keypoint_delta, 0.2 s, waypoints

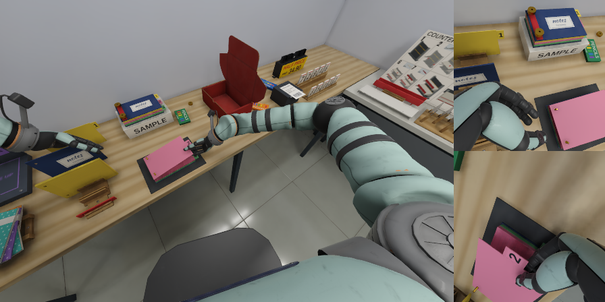R -137 488 336, -96 8 -29, 5 99 9, 0, tips 13 35 105, 17 44 106, 3 44 105. L -359 366 248, 80 59 -1, 49 -67 -57, 19, tips 13 -24 104, 18 -55 106, 4 -55 105. Base. Camera 545, 3 82 57, 100 -4 0

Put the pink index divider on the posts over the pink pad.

R499496499499510499501510500t500511496i500493497m501497499 L485494484492516507485514519t500500500i500501500m500500500 B500500499
